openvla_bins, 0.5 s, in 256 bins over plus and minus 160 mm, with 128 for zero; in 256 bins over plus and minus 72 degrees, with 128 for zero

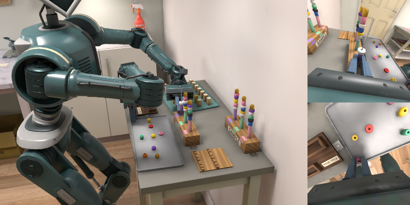R -83 63 1291, 6 88 47, -8 47 -88, 16. L 110 29 1241, 2 74 -67, -100 5 2, 11. Base. Camera 1478, -6 -88 -47

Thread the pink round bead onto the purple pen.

137 103 110 128 128 128 25 128 128 128 128 128 128 0 128 128 128
